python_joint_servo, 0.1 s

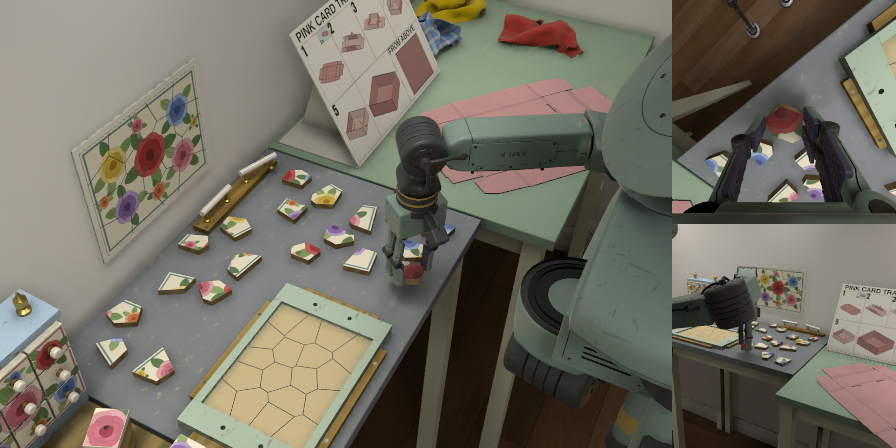R joints 102 104 -75 133 -70 91 -109, 507 -176 53, 0 0 -100, 61 79 0, 47. Torso joints 568. Base. Camera 176 680 976, 36 -65 -67, -88 -48 -1
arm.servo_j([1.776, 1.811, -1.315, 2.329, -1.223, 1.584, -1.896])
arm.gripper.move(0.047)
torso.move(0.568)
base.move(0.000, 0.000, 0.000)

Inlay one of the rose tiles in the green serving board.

arm.servo_j([1.686, 1.826, -1.279, 2.334, -1.187, 1.597, -1.940])
arm.gripper.move(0.041)
